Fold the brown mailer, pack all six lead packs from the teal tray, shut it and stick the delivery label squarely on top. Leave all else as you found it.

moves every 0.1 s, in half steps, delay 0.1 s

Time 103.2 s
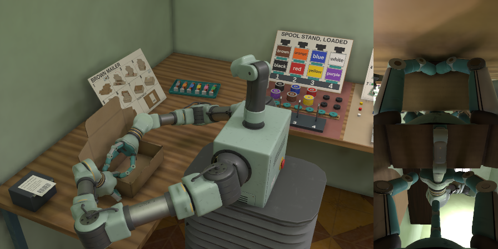C532 R429725531458528414572452449072t500456647i539522647m462522647e514719617 L430752530525582552404528502007t500509625i506496623m484489631e437698433

R501518498
R500518500
R502522501
R503526499i501498500
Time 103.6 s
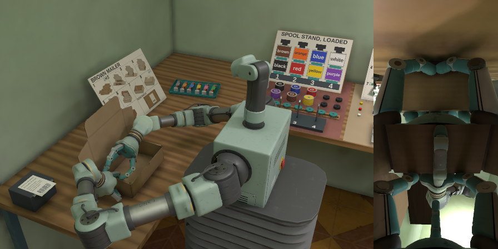C532 R429726531457527414572453449071t500458646i537524647m462522647e514721616 L430752530525582552404528502007t500509625i506496623m484489631e437698433

R503532499
R504534497
R504534497t500495501i503496500
hold
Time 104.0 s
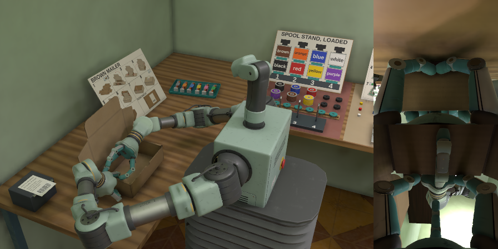C532 R428727531457526414573455449069t500460646i535527646m462522647e515722616 L430752530525582552404528502007t500509625i506496623m485489632e437698433

Rt500493501
Rt500491501i506492500
Rt500490501i507491500
Ri508490500 Lm525516476
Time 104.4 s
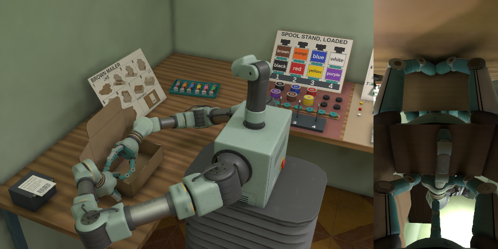C532 R428728531456526414574455449068t500460646i534526646m462522647e515722616 L430752530525582552404528502007t500509625i506496623m485490632e437698433

Rt500489502i507492501
Rt500489502i508492501
Rt500488502i509492501
Rt500487501i510491500
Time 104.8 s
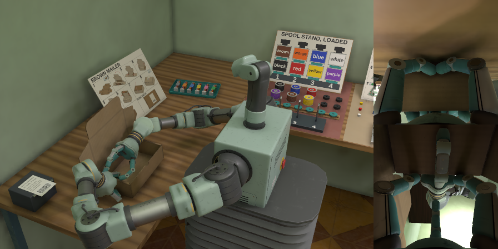C532 R429727531456526414573455449069t500459646i534525646m462522647e515722616 L430752530525582552404528502007t500509625i506496623m485490632e437698433

hold
Rt500487501i511491500
Rt500486501i512491500
Ri513490500
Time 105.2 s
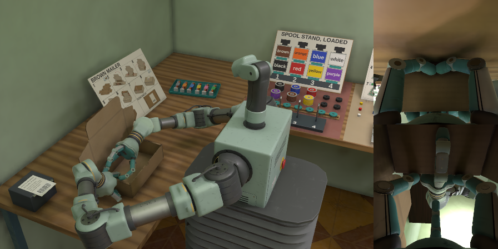C532 R429727531456526414573455449069t500458646i535524646m462522647e515722616 L430752530525582552404528502007t500509625i506496624m485490632e437698433

R504524500t500486501 L504516500t500492497i488507493m524515478
R505508503t500485501i514490500 L504512500t500502502i499501501m513508489
R506494505i515490500 L504508500t500516506i514492507m497499498
R505478507 L503504499t500520508i520488509m489495500
R505458512i514494500 L501498498t500520507i522486509m488494501
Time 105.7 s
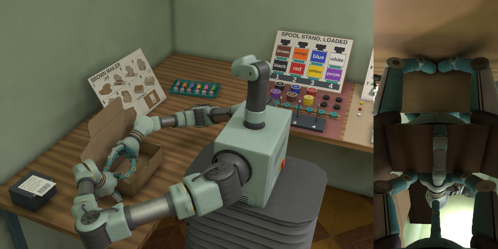C532 R429726531457527414572453449073t500452647i538519646m462522647e515721616 L430752531525582552404528502017t500516627i511495626m483490631e437698433

R511434517t500494500i511495500 L501496498t500518506i518489506
R520428526t500507500i505499500 L502496496t500514504i514493503m497498500
R532448539t500511499i494504500 L502494496t500510504i507497502m501500500
R540478550506500497500t500510499i491506500 L502492496t500499502i495504499m506503498
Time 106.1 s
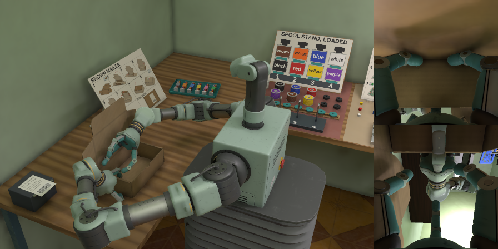C532 R431717535457528414572452449082t500448647i549514646m462522647e515716620 L430751531525582551404528502050t500533633i529482632m473484632e437697433

R545494557522500489500i491506500 L501492498t500492498i486509494m511506495
R546498562537498481500t500505500i491503500m507496500 L500474500t500488496i483510492m513507493
R548496563548498477500t500512500i488498500m511494500 L500440500t500500499i503499501m495497502
R550496564551500475500t500512500i489496500m511494500 L503400495i509495505m490495505
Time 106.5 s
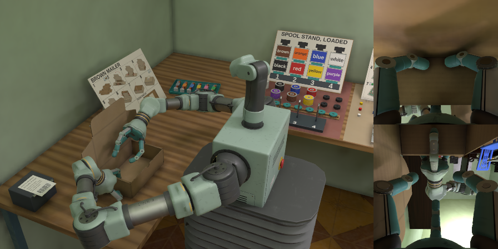C532 R438716544460541418569454443067t500458647i538520646m465520647e520708628 L430749531525582551404529501027t500525631i517490627m482490628e437696433

R551496562553500476500t500512500i489495500m510494500 L505372487t500506502i511493506m489494505
R551498562554500474500t500505500i491495500m505497500 L507366465t500502501i504497502m496498502
R549498562554500474500t500505500i496497500m504498500 L509378435m500500499
R547498561552500473500t500501500i499499500m501499500 L513396401i499501499m502501499
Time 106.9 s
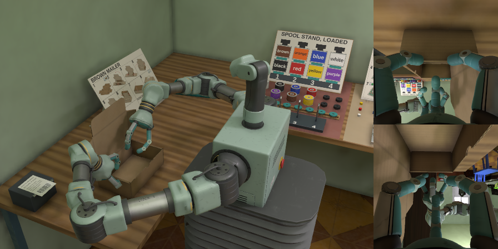C532 R446717555468569435563464431042t500471647i525515647m476514647e522690633 L430729528525582552404528501047t500531633i527484633m472484634e436688431

R547498558552500473500t500506498i494496498m508495497 L518412374
R547498558552500473500t500502500i498499500m501500500 L520426371
R547500558554500474500t500505499i494497498m506497498 L518440388
R547500558554500474500t500499501i501501501m497502501 L513458419
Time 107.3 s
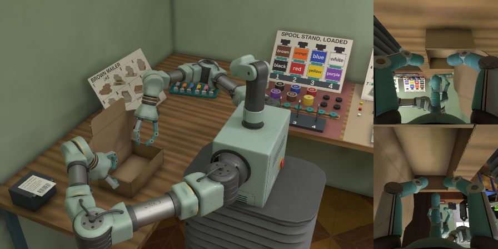C532 R454718566479589458558477422033t500475646i522512646m480512646e522675633 L432715508525582552404528501045t500531633i527485632m474485633e443680415

R547502558552500473500 L508476454
R545502557550500474500
R540502552546500477500
R533500540539500482500
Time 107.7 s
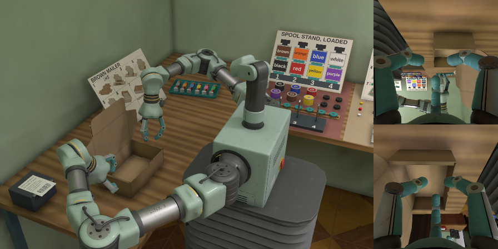C532 R461719576493599486556492417035t500474647i522513647m478513646e520662630 L433711500525582552404529501045t500531633i527485632m474485633e448678407

R522498523
R512498511
hold
hold
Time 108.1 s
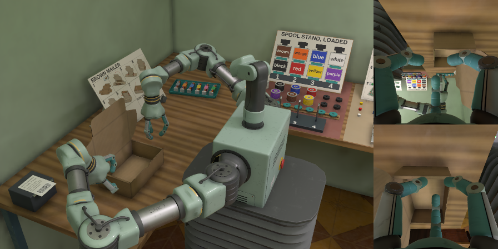C532 R465719581500600500555500417036t500474647i522513647m478513647e518656627 L433711500525582552404529502045t500531633i527485632m474485633e448678407

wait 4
L504496500
hold
hold
R504496500 B500499502
B498495510
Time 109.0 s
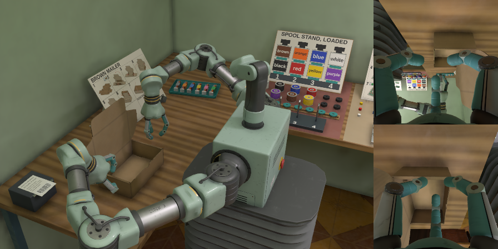C532 R465719581500600500555500417036t500474647i522513647m478513647e518656627 L434711500525582552404529501045t500531633i527485632m474485633e448678407

B496488523
B493481536
B491475548
B489469559
